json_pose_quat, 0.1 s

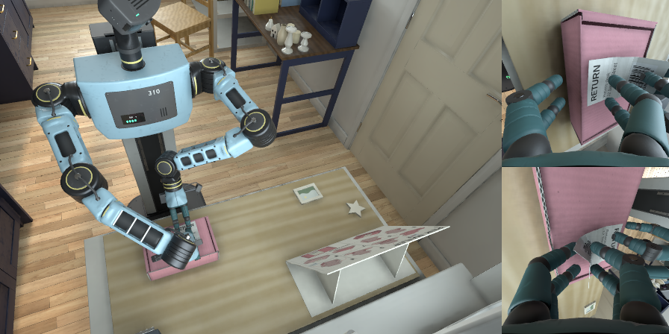R 480 12 115, -46 17 -87, -89 -2 46, 13, tips 18 -14 131, 19 14 131, -19 15 131, -19 -15 131. L 380 16 91, 47 -2 -88, 88 -5 47, 60, tips 19 38 131, 19 -38 131, -19 -38 131, -19 38 131. Base. Camera 931 -46 1051, -56 31 -77, 40 91 8
{"right": {"position": [0.480, 0.012, 0.115], "rotation": [0.107, 0.678, -0.691, -0.228], "gripper": 0.013, "thumb": [0.018, -0.014, 0.131], "index": [0.019, 0.014, 0.131], "middle": [-0.019, 0.015, 0.131], "ring": [-0.019, -0.015, 0.131]}, "left": {"position": [0.380, 0.016, 0.091], "rotation": [0.176, 0.705, 0.667, 0.168], "gripper": 0.060, "thumb": [0.019, 0.038, 0.131], "index": [0.019, -0.038, 0.131], "middle": [-0.019, -0.038, 0.131], "ring": [-0.019, 0.038, 0.131]}, "base": [0.000, 0.000, 0.000]}

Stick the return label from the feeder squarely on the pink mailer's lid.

{"right": {"position": [0.481, 0.013, 0.115], "rotation": [0.107, 0.678, -0.691, -0.227], "gripper": 0.014, "thumb": [0.018, -0.015, 0.130], "index": [0.019, 0.015, 0.131]}, "left": {"gripper": 0.061}}
